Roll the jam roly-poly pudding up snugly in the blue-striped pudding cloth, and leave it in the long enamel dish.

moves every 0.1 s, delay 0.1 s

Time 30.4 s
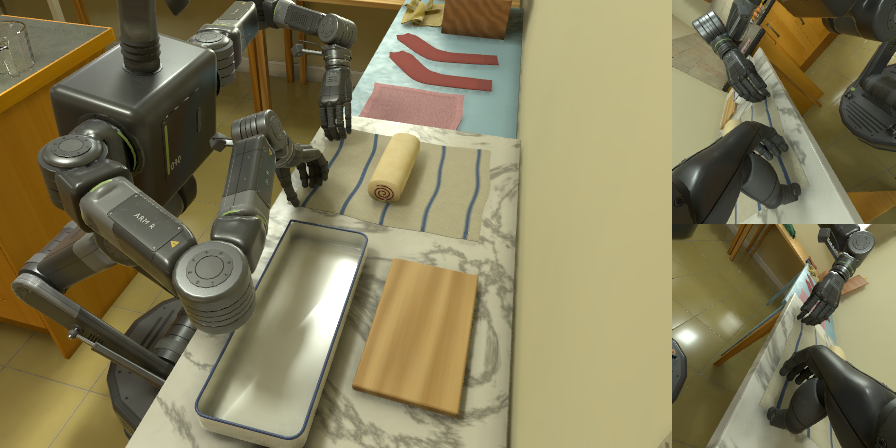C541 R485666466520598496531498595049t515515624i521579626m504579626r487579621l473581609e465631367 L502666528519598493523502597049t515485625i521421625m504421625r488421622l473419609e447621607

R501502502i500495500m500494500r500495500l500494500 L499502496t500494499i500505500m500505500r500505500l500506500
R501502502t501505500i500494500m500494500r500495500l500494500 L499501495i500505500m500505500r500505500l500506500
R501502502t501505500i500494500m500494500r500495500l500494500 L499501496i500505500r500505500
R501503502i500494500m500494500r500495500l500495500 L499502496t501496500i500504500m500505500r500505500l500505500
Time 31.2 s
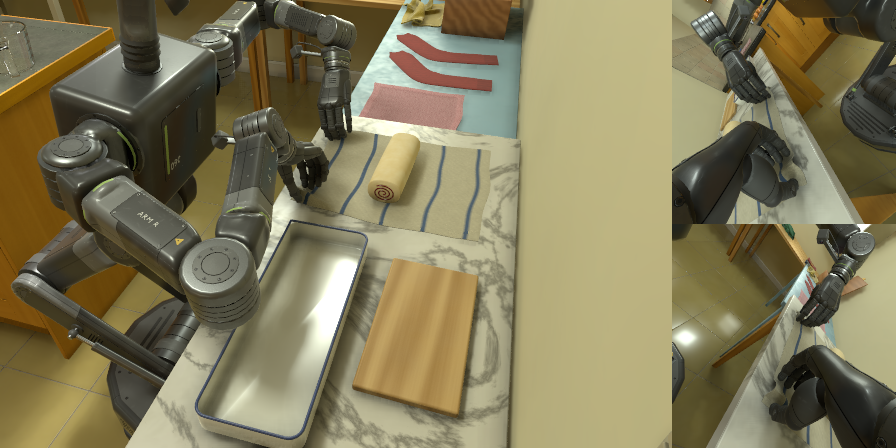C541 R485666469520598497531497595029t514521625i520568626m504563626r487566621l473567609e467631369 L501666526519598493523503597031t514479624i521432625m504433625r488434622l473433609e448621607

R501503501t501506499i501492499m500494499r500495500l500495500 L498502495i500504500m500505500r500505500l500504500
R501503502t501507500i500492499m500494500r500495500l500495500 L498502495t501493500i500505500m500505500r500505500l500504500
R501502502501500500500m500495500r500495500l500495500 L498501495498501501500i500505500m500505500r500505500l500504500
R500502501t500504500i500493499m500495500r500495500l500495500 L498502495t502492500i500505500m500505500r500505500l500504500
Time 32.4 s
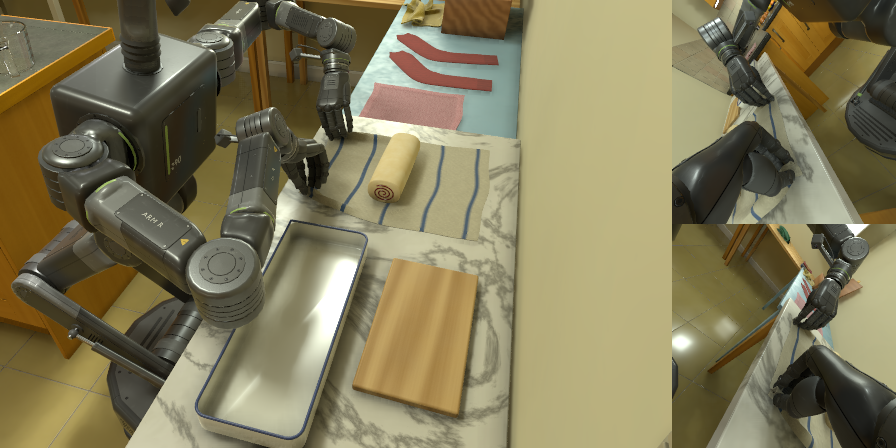C541 R486665472521598500531493595000t513535626i522550626m504548626r487548622l472549609e468632371 L500665522517598489523507597000t514465625i521449626m503452626r488452622l472449609e449622607

R504488499t504525490i498486494m501493496 L503487497t501492499
R505484498t504530486i497482492m501491495 L505483497i500501500m501502499
R508481496t503521492i498487495m501493497 L508480496t502482493i499509496m501506497
R510480496t502519493i497488495 L510480496t504469486i498517493m501509495
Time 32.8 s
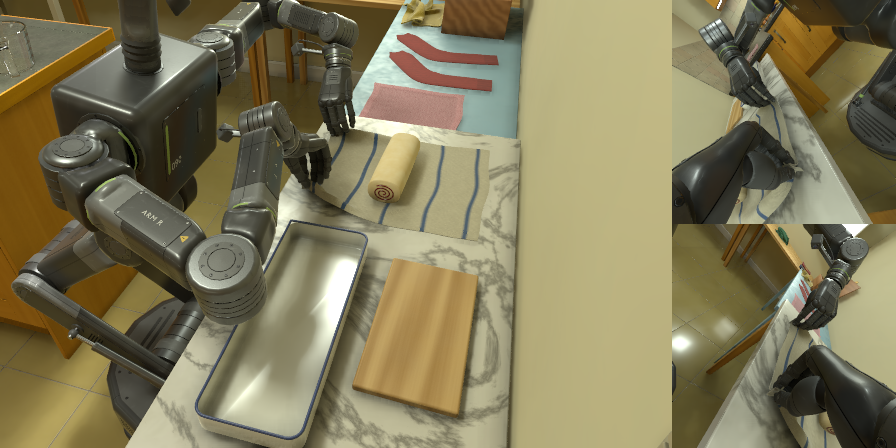C541 R488662472521598501531493595000t515538625i523550626m504548626r487547622l472549609e468630371 L502661522517598488523508597000t515462626i521449626m504452626r488453622l473451609e451622607

R508485496 L508484496t505461479i497522490m501512493
R504491498
L500497499
hold
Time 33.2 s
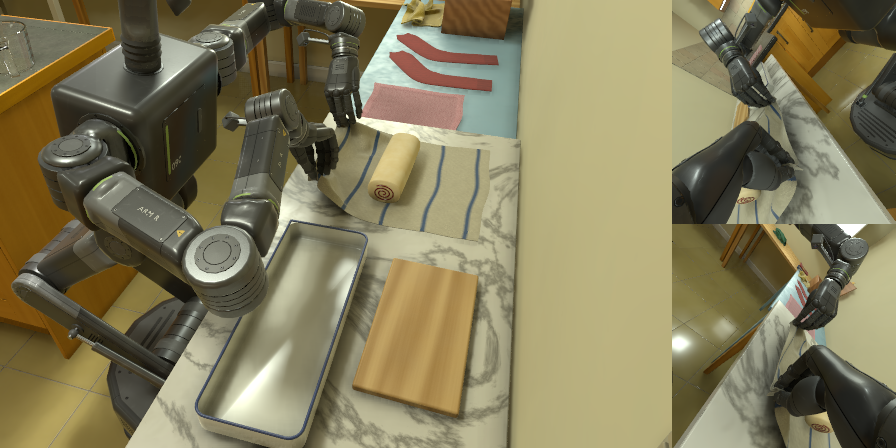C541 R491656471521598501531493595000t514539625i521551626m504548626r487547622l472549609e468627371 L505655521517598488523508597000t515461625i522449626m506452626r488453622l473451609e455621606

Lm499512493
hold
R500499499 L500498499
R504489496500501500500 L505487498501502500500
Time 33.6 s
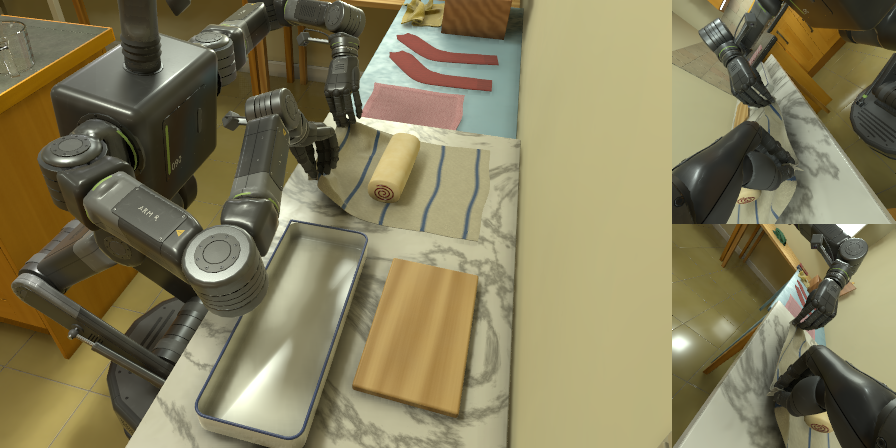C541 R491656471521598501531493595000t514539625i521551626m504548626r487547622l472549609e468626371 L505655521517598488523508597000t514460625i522449626m504452626r488453622l473451609e455621606

R510477493499501501500 L513473496502503500500t506462479
R519466490500501504500 L523463493503503503500
R527464488501501507500 L530460490504502506500
R534466486502501509500 L538463486504501509500
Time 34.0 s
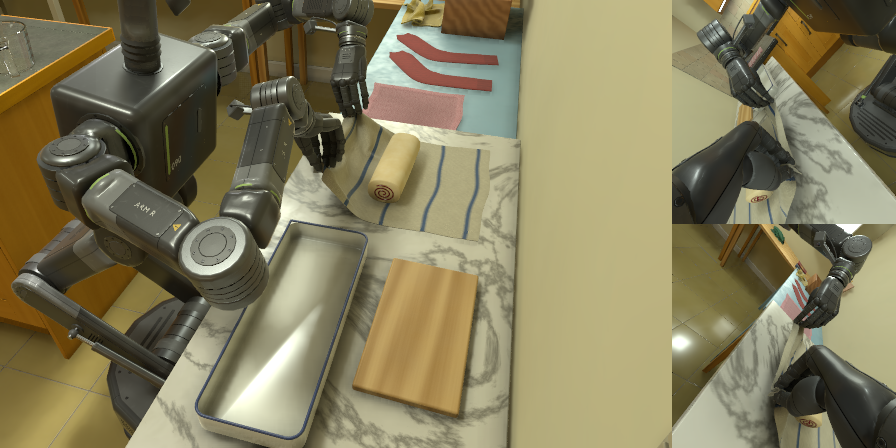C541 R495648469519598500532494595000t514539625i520551626m504548626r487547622l472549609e468622371 L510647520516598490526506596000t514460625i522449626m504452626r488453622l473451609e464621603

R539472485503500509500 L543469484504500509500
R542479484504500509500t503521492i499486495m500493496 L546479483503500509500e549489462
R544487484503500508500t503525490i499484494m500492496 L548488482503500508500e544489460
R545498484502500507500t504528488i499483493m501491495 L549499482503500507500e539491459
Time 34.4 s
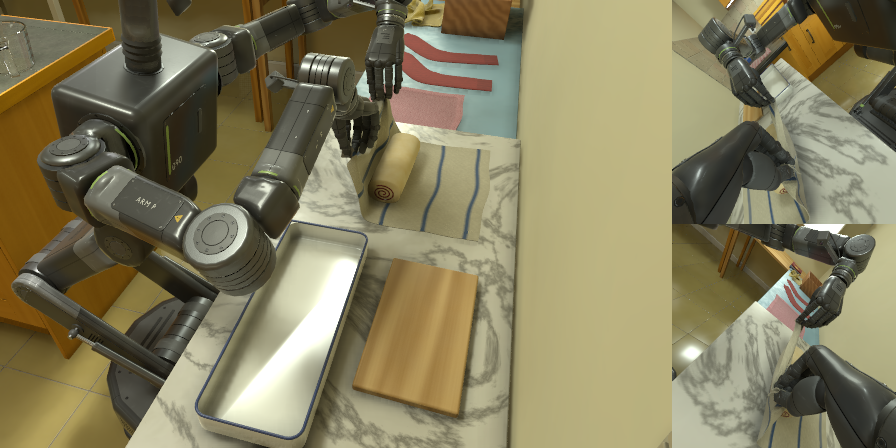C541 R510637464506600504533495594000t514539625i520551626m504548626r487547622l472549609e470619374 L526635515503600494526505596000t514460625i522449626m504452626r488453622l473451609e485618590

R545507484502500506500t505531485i499481491m502490494 L548508483503500506500
R541518485502501505500t505534483i499479490m502489494 L544520485502500505500
R536525486502501505500t506537480i498477489m501488493 L538529487502500504500
R529529489502500505500 L531533489502499504500
